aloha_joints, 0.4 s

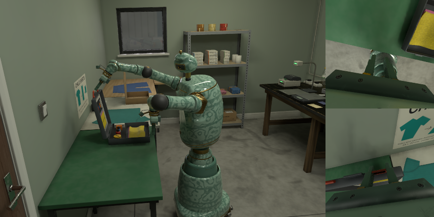R joints 123 19 -95 52 -122 84 -169, 756 -192 366, 65 -1 -76, -2 -100 0, 32. L joints 122 39 -112 136 117 -87 120, 362 143 126, 6 1 -100, -1 -100 -1, 24. Torso joints 258. Base. Camera 436 1666 803, -9 -94 -32, -99 10 -3
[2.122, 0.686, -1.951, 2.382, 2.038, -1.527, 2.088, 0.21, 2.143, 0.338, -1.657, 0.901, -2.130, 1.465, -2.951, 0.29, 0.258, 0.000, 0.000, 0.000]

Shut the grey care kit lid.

[2.128, 0.687, -1.949, 2.385, 2.044, -1.529, 2.090, 0.21, 2.270, 0.474, -1.685, 1.213, -2.087, 1.796, -2.953, 0.23, 0.257, 0.000, 0.000, 0.000]
